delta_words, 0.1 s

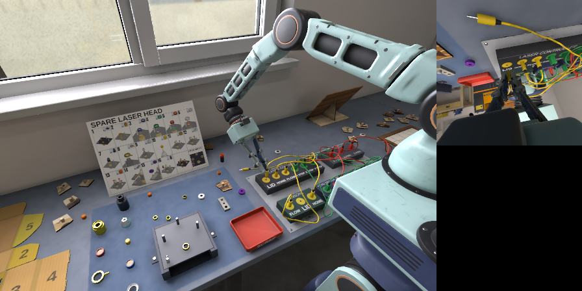R 141 510 590, 44 63 -64, 83 -1 56, 10. Base. Camera 587, -2 57 82, 100 4 0

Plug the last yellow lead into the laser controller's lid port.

R right 1 down 5 away 1 close 10 B500500500
